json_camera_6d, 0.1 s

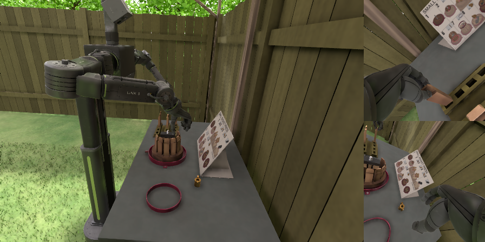R -8 38 793, -5 92 40, 79 -21 58, 50, tips 13 8 105, 20 70 105, 5 71 105, -8 33 55, -17 32 50. L -42 -97 1594, -5 92 39, -99 -9 7, 5, tips 13 -30 105, 20 -47 106, 5 -47 106, -8 -35 50, -18 -34 45. Base. Camera 715, 5 -92 -39
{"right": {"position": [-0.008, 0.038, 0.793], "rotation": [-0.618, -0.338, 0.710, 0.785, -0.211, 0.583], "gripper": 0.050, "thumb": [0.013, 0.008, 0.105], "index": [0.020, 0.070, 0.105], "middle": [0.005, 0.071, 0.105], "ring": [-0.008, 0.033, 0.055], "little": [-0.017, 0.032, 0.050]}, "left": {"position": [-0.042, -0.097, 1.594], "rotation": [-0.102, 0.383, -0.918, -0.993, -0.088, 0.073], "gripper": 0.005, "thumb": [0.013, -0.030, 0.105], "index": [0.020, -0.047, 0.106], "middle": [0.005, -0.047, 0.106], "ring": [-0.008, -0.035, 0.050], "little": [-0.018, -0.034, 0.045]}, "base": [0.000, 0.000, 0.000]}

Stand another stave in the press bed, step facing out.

{"right": {"position": [-0.008, 0.038, 0.793], "rotation": [-0.618, -0.338, 0.710, 0.785, -0.211, 0.583], "gripper": 0.050, "thumb": [0.012, 0.008, 0.105], "index": [0.020, 0.071, 0.105], "middle": [0.005, 0.070, 0.105], "ring": [-0.008, 0.033, 0.055], "little": [-0.018, 0.032, 0.049]}, "left": {"position": [-0.039, -0.088, 1.551], "rotation": [-0.371, 0.343, -0.863, -0.927, -0.191, 0.323], "gripper": 0.000, "thumb": [0.014, -0.037, 0.103], "index": [0.019, -0.044, 0.105], "middle": [0.006, -0.045, 0.105], "ring": [-0.009, -0.035, 0.050], "little": [-0.018, -0.034, 0.045]}, "base": [0.000, 0.000, 0.000]}
